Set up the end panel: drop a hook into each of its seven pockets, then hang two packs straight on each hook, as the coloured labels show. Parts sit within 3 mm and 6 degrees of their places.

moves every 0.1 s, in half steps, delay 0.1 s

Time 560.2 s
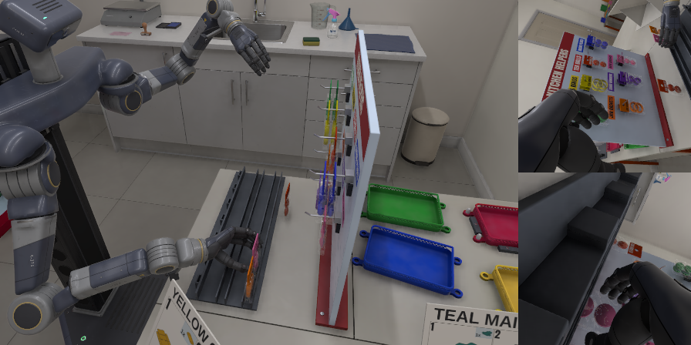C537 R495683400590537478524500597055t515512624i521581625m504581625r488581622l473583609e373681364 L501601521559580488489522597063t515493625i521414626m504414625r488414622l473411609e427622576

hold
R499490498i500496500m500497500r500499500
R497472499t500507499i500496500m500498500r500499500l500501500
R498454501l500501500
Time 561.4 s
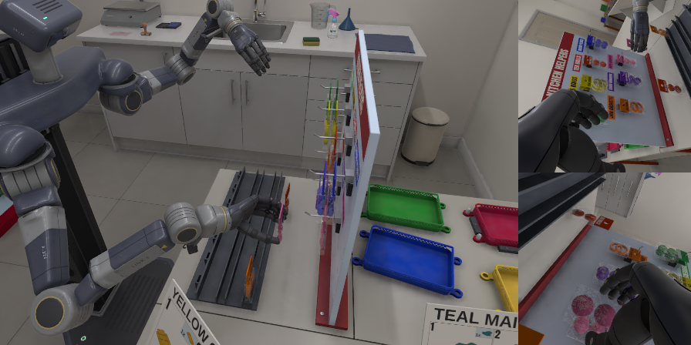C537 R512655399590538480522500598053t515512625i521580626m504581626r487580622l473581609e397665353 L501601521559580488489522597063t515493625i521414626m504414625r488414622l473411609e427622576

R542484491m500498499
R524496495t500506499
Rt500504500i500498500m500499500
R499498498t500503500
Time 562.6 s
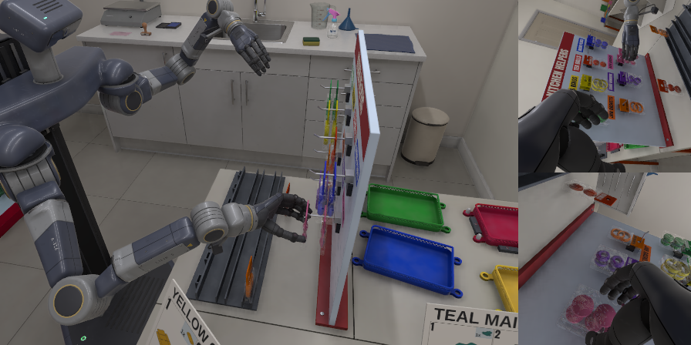C537 R525653397591536480521502598053t515513625i521580625m504581625r487580622l473581609e408658354 L501601521559580488489522597063t515493625i521414626m504414625r488414622l473411609e427622576

R520506495t500504500i500498500e515488504
R520504495t500503500
R515504495i500499500
R507504497t500502500
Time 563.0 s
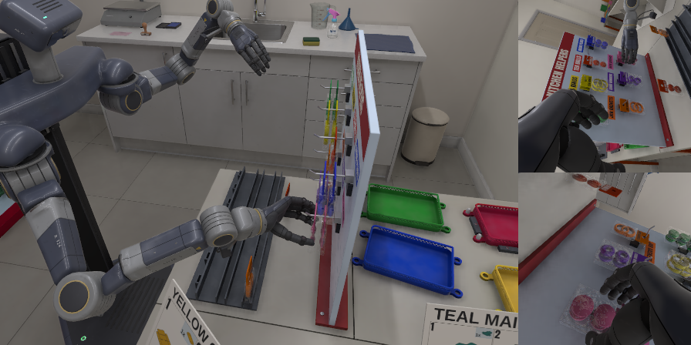C537 R530654396591535480521502598053t515512624i521580625m504581625r487580622l473581609e410657355 L501601521559580488489522597063t515493625i521414626m504414625r488414622l473411609e426622576

R500502500m499500500
hold
Rt500504500i500498500m500499500
Rt500505500
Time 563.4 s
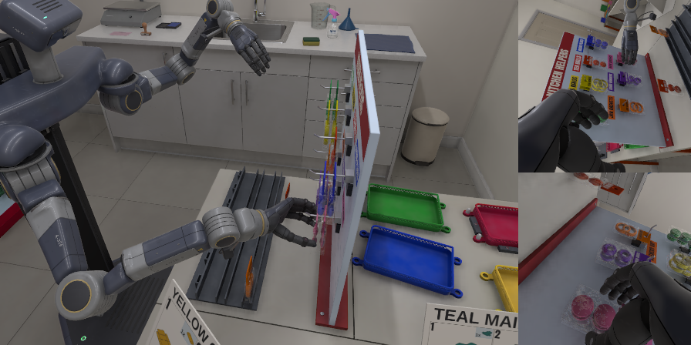C537 R531655396591535480521501598053t515512624i521580625m503581625r487580622l473581609e411657356 L501601521559580488489522597063t515493625i521414626m504414625r488414622l473411609e426622576

R497500499
hold
Rt500504500
hold
R498500501t500503500
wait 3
R497502499t500502500i500499500
R497504499t500501500i500501500m500501500r500501500
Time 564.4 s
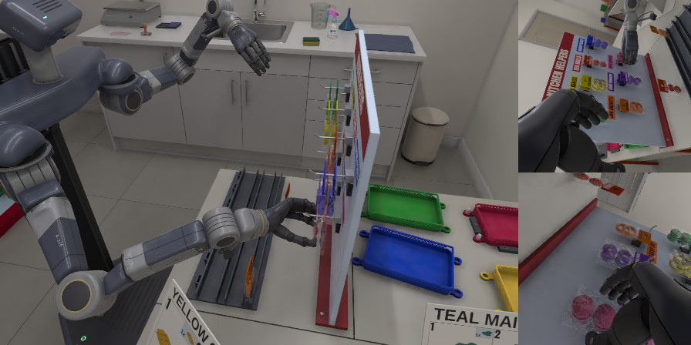C537 R531655396591535480521501598053t515512625i521580625m504581626r487580622l473581609e411657356 L501601521559580488489522597063t515493625i521414626m504414625r488414622l473411609e426622576

Rt500498500i500502500m500502500r500502500l500502500
R497502499t501497500i500503500m500503500r500503500l500503500
R483500502t501496500i500504500m500504500r500504500l500503500
R467498505t500497500m500504500r500505500l500503500
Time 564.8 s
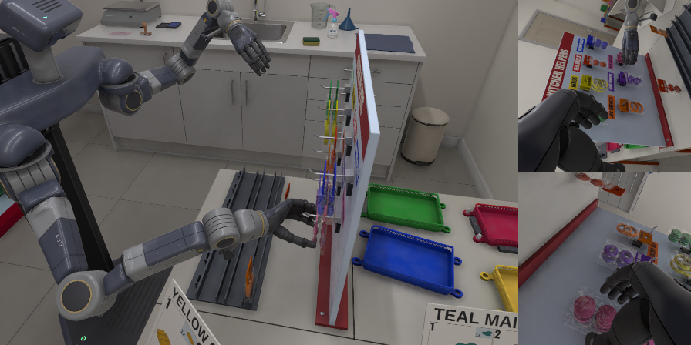C537 R531656396591535480521502598056t515511625i521582625m504582625r487582622l473583609e411657356 L501601521559580488489522597063t515493625i521414626m504414625r488414622l473411609e426622576

R451498508
R437498508m500501500l500502500
R422502500l500502500
R410504488l500502500e428530484
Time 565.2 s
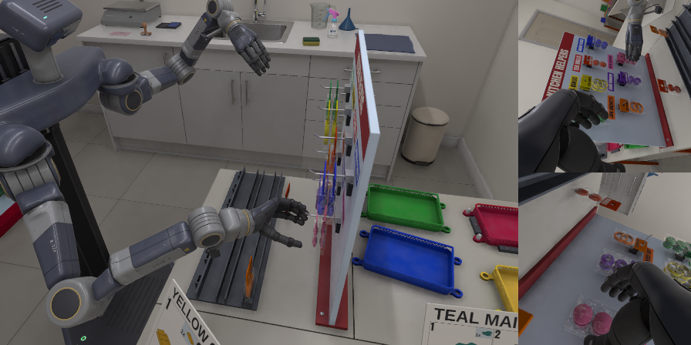C537 R522656398591535479521502598063t515508625i521585626m504586625r487587622l473586609e404662354 L501601521559580488489522597063t515493625i521414626m504414625r488414622l473411609e426622576

R403506478501500502500
R400512473
R403522469501498502500
R411536468501498502500
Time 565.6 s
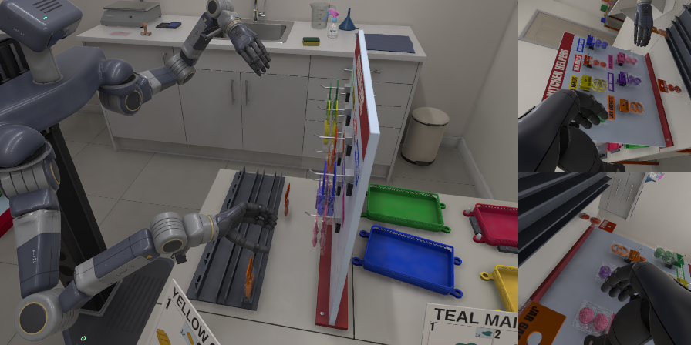C537 R501658394591536480521501598063t515508625i521585626m504586625r487587622l473588609e386669353 L501601521559580488489522597063t515493625i521414626m504414625r488414622l473411609e427622576

R428556466
R447574468501500502500
R466578472
R481570476501500502500e462518532
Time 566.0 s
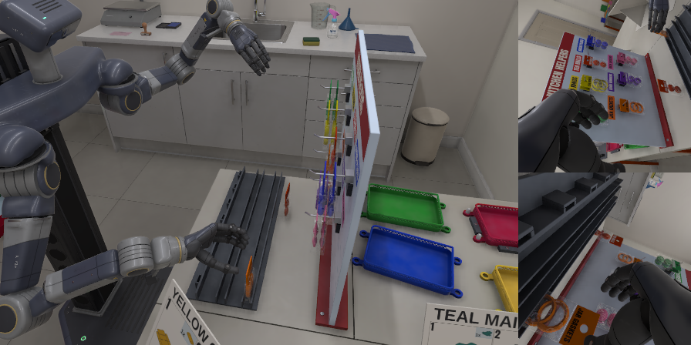C537 R485669387591536480521501598063t515508625i521585626m504586625r487587622l473588609e366679361 L501601521559580488489522597063t515493625i521414626m504414625r488414622l473411609e427622576

R499548480e487504511
R512528488501500502500
R511512495
hold
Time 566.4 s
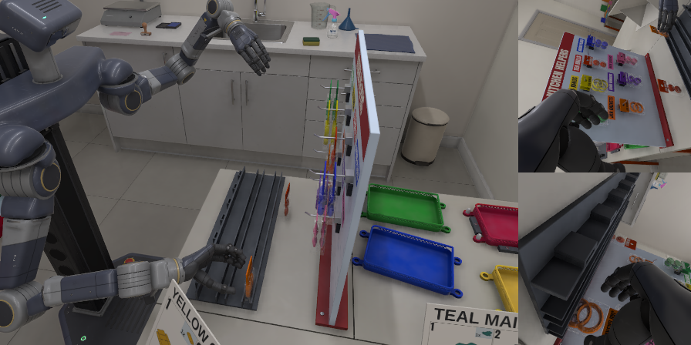C537 R485681383591537481521500598063t515508625i521585626m504586625r487587622l473588609e362682366 L501601521559580488489522597063t515493625i521414626m504414625r488414622l473411609e427622576

hold
hold
hold
R512504497
R525508492
